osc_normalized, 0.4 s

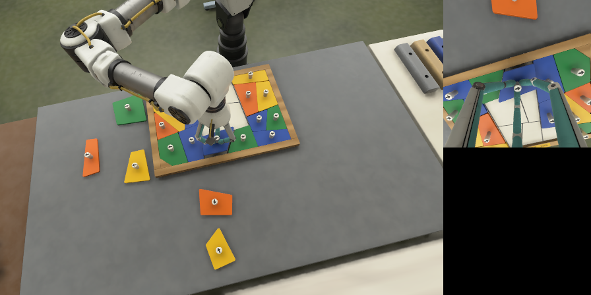R 480 -422 46, 0 0 -100, -94 -35 0, 10, tips 0 -10 199, 10 6 199, -10 6 199. Base. Camera 743 -565 700, -33 20 -92, 58 81 -4

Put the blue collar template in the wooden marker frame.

[0.000, 0.000, -0.017, 0.000, 0.000, 0.000, 1.00, 0.000, 0.000, 0.000, 0.000, 0.000, 0.000, 0.000, 0.000, 0.000, 0.000, 0.000, 0.000]
